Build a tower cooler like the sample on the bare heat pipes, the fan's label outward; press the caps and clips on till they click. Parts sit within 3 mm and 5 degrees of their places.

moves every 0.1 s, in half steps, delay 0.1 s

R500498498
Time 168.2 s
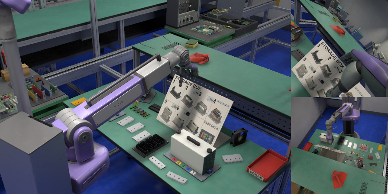C531 R556706639500600500555500584093t515490622i521603619m504605623r487605619l472601598e525663599

Rt500498500i500502499
Rt500491498i500510495m500506497r500503499
Rt500482493i500519489m500516491r500511494l499506496
Rt498479487i500520485m500522484r500519488l498513490
Rt499483486i500516485m500519484r500523482l497519483
Rt498491490i500509490m500512489r500513489l498516482
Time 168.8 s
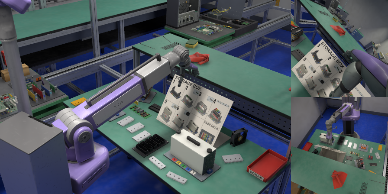C531 R556706639500600500555500584093t514467610i521626604m504627608r487625608l470615588e525663599

Rt501496495m500505495r500505494
Rr500503496
hold
Rt501499499r500502498 B501504500
B503515500
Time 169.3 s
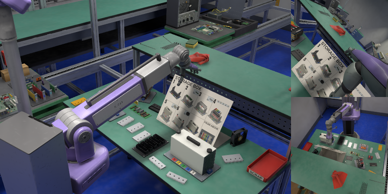C531 R556706639500600500555500584093t515463605i521630599m504632603r487632599l468624577e525663599

B507530500
B510543501
B512553501
B513558501
B513559500
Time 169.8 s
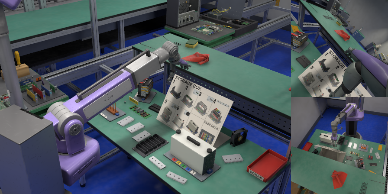C531 R542706654500600500555500584093t515463605i521630599m504632603r487632599l468624577e513663612

B512553500
B510545500
B508534501
B504520501
hold
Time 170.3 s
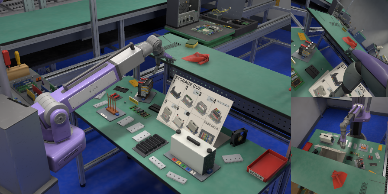C531 R524706673500600500555500584093t515463605i521630599m504632603r487632599l468624577e494663631

hold
hold
hold
hold
hold
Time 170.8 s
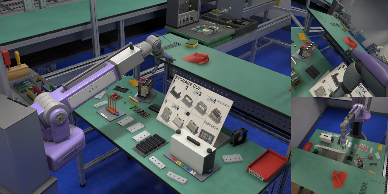C531 R523706673500600500554500584093t515463605i521630599m504632603r487632599l468624577e493663632

hold
R499504502500508500500t500502501i500497503m500497503r500497503l501498504
R498508507500518500500t500506504i500493506m500493506r500493506l502495507
R497514511500530498500t500509507i500491508m500490508r500491508l502493509
R497516513500536498500t500510509i500490509m500489509r500490509l502492509
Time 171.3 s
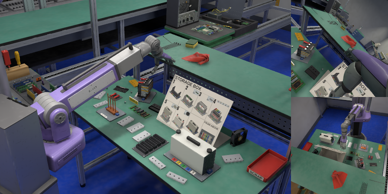C531 R523708674500600500561500579093t515466607i521625604m504627607r487628604l469620582e491664633

R498518515500540498500t500512507i500489508m500489508r500489509l502491509
R498520515500540498500t500510506i500489508m500490508r500489508l501490508
R496520516498540499500t500510505i500489507m500490507r500489507l501490508
R496520516498538499500t500506503i500495503m500496503r500494504l500496503
R498518515498538499500t500504501i500496502m500496502r500496502l500497502
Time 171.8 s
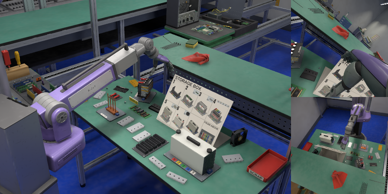C531 R523713678501600498586500551093t515484620i521608617m504610621r487610617l472606596e483669644

R498520515500540498500t500503501
R498520515500540498500i500496502m500496501
R498520515498540499500t500515502i500489503m500493501
R498520515498540500500t500498499i500501500m500500501
R498520515498540500500t500497500i500504499m500502500
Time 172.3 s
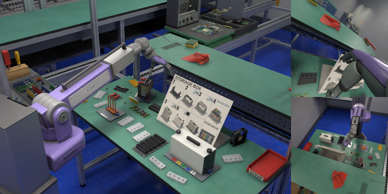C531 R522719682501600497598500517093t515494622i521601619m504604622r487608618l472604596e480673656

R498520515498538500500t500494499
R498518515498538500500
R496518516498540500500
R498520515498540500500
R498520515498538500500
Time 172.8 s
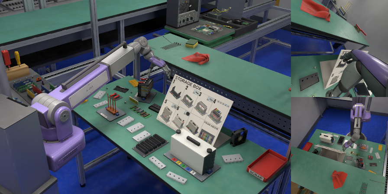C531 R522724687499600495598500483093t515488621i521606618m504607622r487608618l472604596e480677670

R498520515498538500500
R497518513498540500500
R498520515498540500500
R498522515498540500500
R500526515498538500500
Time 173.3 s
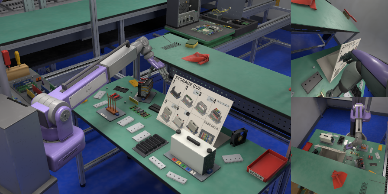C531 R521729690497600495588500453093t515488621i521606618m504607622r487608618l472604596e482681680

R499542511498534500500
R498562509498528500500
R499574504500518500500
R500574502
R500570498500502502500
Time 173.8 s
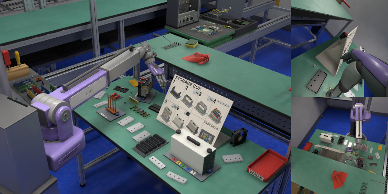C531 R521746693496600495574500433093t515488621i521606618m504607622r487608618l472604596e486696691

R500568498
R500568498
R500566498
R499568496
R500566498
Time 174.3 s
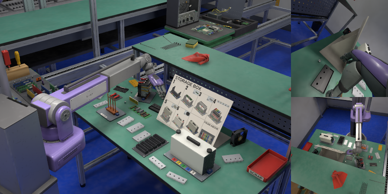C531 R521764693495600494574500433093t515488621i521606618m504607622r487608618l472604596e486711691

R500566498
R500562498
R499548496
R499532496
R501514498
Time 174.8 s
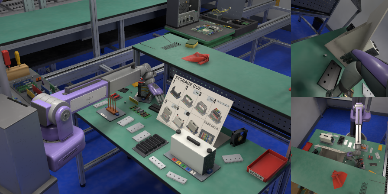C531 R521778693495600495574500433093t515488621i521606618m504607622r487608618l472604596e486724691

R501504498
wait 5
R499496496
hold
hold
R500496498
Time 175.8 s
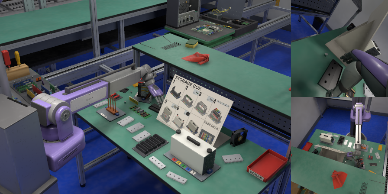C531 R521778693495600495574500433093t515488621i521606618m504607622r487608618l472604596e486724691

hold
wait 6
R502510500
R505522503501500498500
R505526503
R503522503
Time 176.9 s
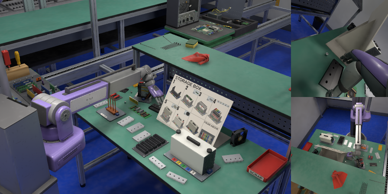C531 R521781693495600495574500433093t515488621i521606618m504607622r487608618l472604596e487726691

R500518502
R500516500
R500514498
R499512496
R499508496
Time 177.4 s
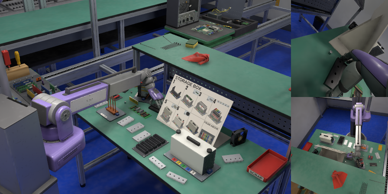C531 R522786694496600495574500433093t515488621i521606618m504607622r487608618l472604596e487731692

R500506498
hold
hold
R500504498t499503502i500495502m500497501r500497502l500497502
R500502498t499504501i500494502m500495501r500496502l500496503
Rt499505501r500495501l500497502
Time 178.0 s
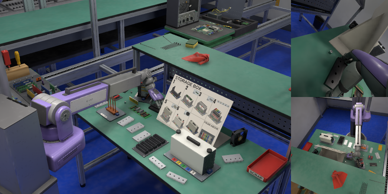C531 R522786694496600496574500433093t515487621i521605618m504607622r487608618l472603597e487731691

Ri500501500
Ri500503499l500499501
hold
Rt499505501m500497501
hold
Rt499501501i500498501
Rt500506502i500496502m500495501
Rt500512502i500494502m500494501
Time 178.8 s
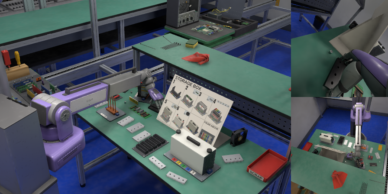C531 R522786694496600496574500433093t516488622i521603619m504604623r488603619l472600600e487731692

Rt500515502i500494502m500494501r500495500l500497502
R500502498t500516503m500493501
Ri500495501r500495500l500497502
Rr500498500
Rr500498501
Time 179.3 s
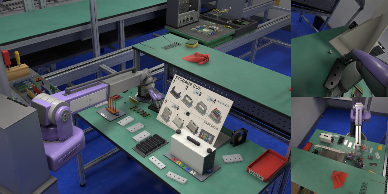C531 R522786694496600496574500433093t516490622i521600620m504601623r487599619l471596601e487731692

Rm501496500r500497501
hold
Rm500497500r500498500
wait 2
Rt500512502r500504499l500502499
Rr499506499
Rr499506498
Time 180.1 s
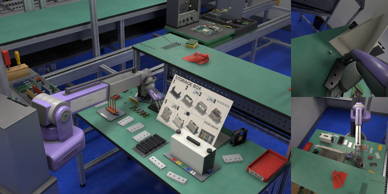C531 R522786694496600496574500433093t516490622i521600620m504600623r487603618l471597601e487731692

Rr499506498l500502499
Rr500506498
Rr500503499
Rr500502499l500502499
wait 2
R501496498
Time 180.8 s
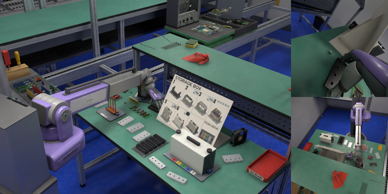C531 R522786694496600496574500433093t516490622i521600620m504600623r486610616l471600599e487731692

R500490498
R500480498
R500472498
R499470496
R499474496
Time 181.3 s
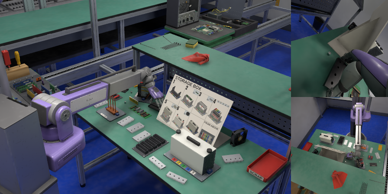C531 R522782694496600495574500433093t516491622i521600620m504600623r486610616l471600599e487727691

R500484498
hold
hold
hold
R500474498
R500450498
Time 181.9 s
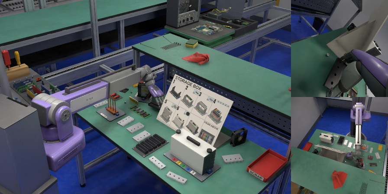C531 R522780694496600495574500433093t516491622i521600620m504600623r486610616l471600599e487724692

R500428498
R501416498
R501410498
R501410498
R500412498
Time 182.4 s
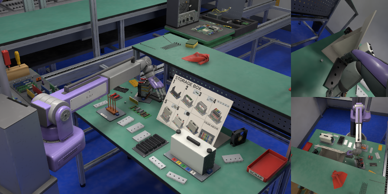C531 R522760694496600495574500433093t516491622i521600620m504600623r486610616l471600599e487707691

R500412498
R499414496
R500422498
R500436498
R500456498
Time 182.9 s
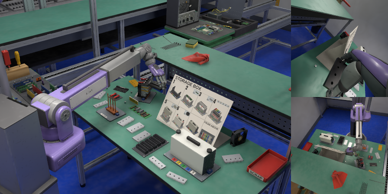C531 R522740694496600495574500433093t516491622i521600620m504600623r486610616l471600599e487690691

R501476498
R501490498
hold
hold
hold
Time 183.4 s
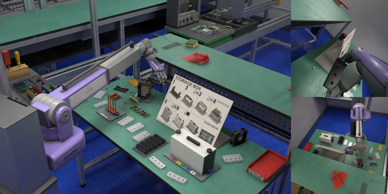C531 R522736694496600495574500433093t516491622i521600620m504600623r486610616l471600599e487687691

B499503500
B495511500
B490522500
B485533500
B481542500
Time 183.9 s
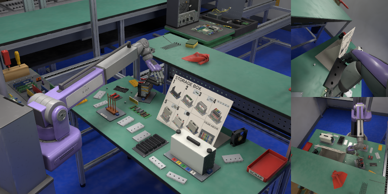C531 R513736695496600495574500433093t516491622i521600620m504600623r486610616l471600599e478687693

B478549500
R498498499 B476554500
B475555499
B476553499
B478548500
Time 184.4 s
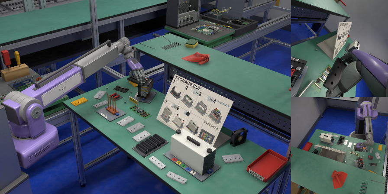C531 R483735700496600495574500433093t516491622i521600620m504600623r486610616l471600599e448687697

B481542500
B485533500
B490523500
B495511500
hold
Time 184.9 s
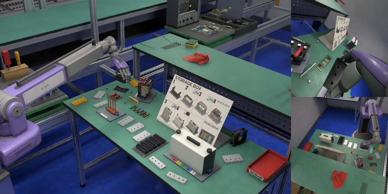C531 R466736702496600495574500433093t516491622i521600620m504600623r486610616l471600599e432687700

hold
hold
hold
hold
hold
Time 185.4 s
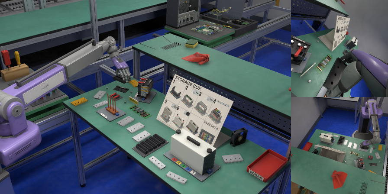C531 R466736702496600495574500433093t516491622i521600620m504600623r486610616l471600599e431687700

R487508483500502500500
R473518468500504500500
R458530449500506502500
R449540437500508502500
R445542431500510502500
